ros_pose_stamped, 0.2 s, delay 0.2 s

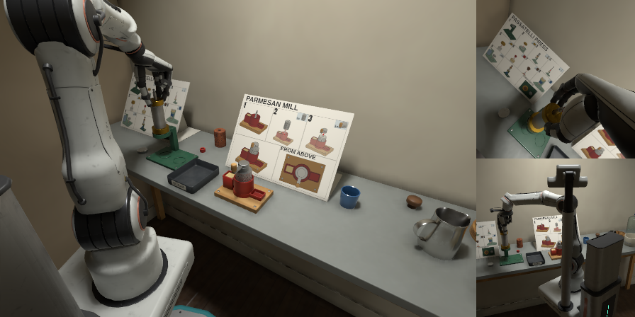R 615 189 1085, -1 1 -100, 99 -15 -1, 49, tips 22 32 177, 34 103 178, 9 103 178, -14 61 79, -31 60 72. Base. Camera -266 -343 1388, 84 20 -51, 22 -98 -1
pose: {position: {x: 0.6145, y: 0.1891, z: 1.0851}, orientation: {x: -0.759, y: -0.651, z: -0.001, w: 0.006}}
gripper: {position: 0.0494}
thumb: {thumb_x: 0.0218, thumb_y: 0.0321, thumb_z: 0.1765}
index: {index_x: 0.0336, index_y: 0.1026, index_z: 0.1782}
middle: {middle_x: 0.0087, middle_y: 0.1029, middle_z: 0.1778}
ring: {ring_x: -0.0142, ring_y: 0.0615, ring_z: 0.0793}
little: {little_x: -0.0314, little_y: 0.0599, little_z: 0.0717}
base: {forward: 0.0000, left: 0.0000, turn_left: 0.000}

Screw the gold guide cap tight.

pose: {position: {x: 0.6148, y: 0.1886, z: 1.0832}, orientation: {x: -0.932, y: -0.363, z: 0.005, w: 0.000}}
gripper: {position: 0.0347}
thumb: {thumb_x: 0.0218, thumb_y: 0.0484, thumb_z: 0.1731}
index: {index_x: 0.0323, index_y: 0.0929, index_z: 0.1759}
middle: {middle_x: 0.0085, middle_y: 0.0941, middle_z: 0.1755}
ring: {ring_x: -0.0144, ring_y: 0.0618, ring_z: 0.0790}
little: {little_x: -0.0308, little_y: 0.0599, little_z: 0.0717}
